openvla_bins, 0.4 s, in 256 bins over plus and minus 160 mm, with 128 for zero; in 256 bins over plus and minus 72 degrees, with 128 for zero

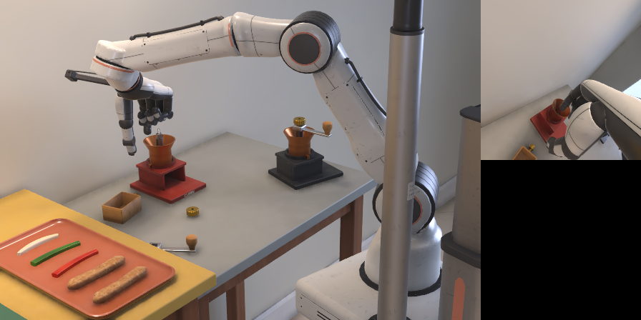R -237 -54 1888, 1 85 53, 29 -50 81, 47, tips 21 19 176, 22 114 178, 9 62 105, -14 57 94, -30 56 84. Camera 866, -3 -92 -40

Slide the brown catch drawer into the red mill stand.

122 137 128 121 104 112 88 128 128 128 128 128 128 128 128 128 128 128 128 128 128 128
